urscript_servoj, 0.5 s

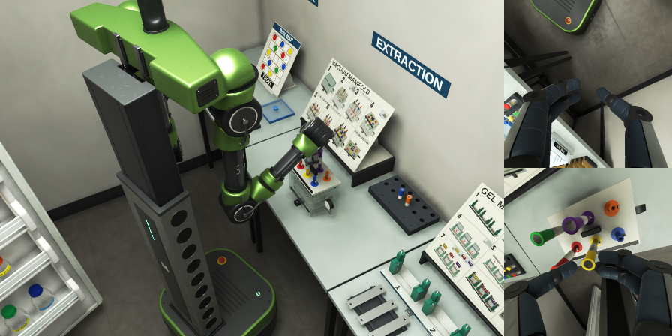R joints 17 -10 137 48 -101 128, 400 -211 1043, 10 14 -98, -55 -82 -17, 27, tips 0 -23 130, 12 21 131, -12 22 130. L joints 58 -16 128 -28 -95 -125, 202 482 946, 7 -12 -99, -50 86 -14, 22, tips 0 20 146, 12 -19 146, -12 -18 146. Torso joints 713. Base. Camera -482 -950 2148, 45 54 -71, 72 -69 -7
servoj([0.3003, -0.1792, 2.3836, 0.8418, -1.7691, 2.2312]) # right
rq_move(200) # right
set_thumb([0.000, -0.023, 0.130]) # right
set_index([0.012, 0.021, 0.131]) # right
set_middle([-0.012, 0.022, 0.130]) # right
servoj([1.0141, -0.2720, 2.2283, -0.4905, -1.6577, -2.1762]) # left
rq_move(210) # left
set_thumb([0.000, 0.020, 0.146]) # left
set_index([0.012, -0.019, 0.146]) # left
set_middle([-0.012, -0.018, 0.146]) # left
set_torso([0.713])
set_base([0.000, 0.000, 0.0000])

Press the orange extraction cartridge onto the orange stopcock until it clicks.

servoj([0.3619, -0.1358, 2.4087, 0.8625, -1.8252, 2.2754]) # right
rq_move(199) # right
set_index([0.012, 0.022, 0.130]) # right
set_middle([-0.012, -0.019, 0.146]) # left
set_base([0.000, 0.000, 0.0001])
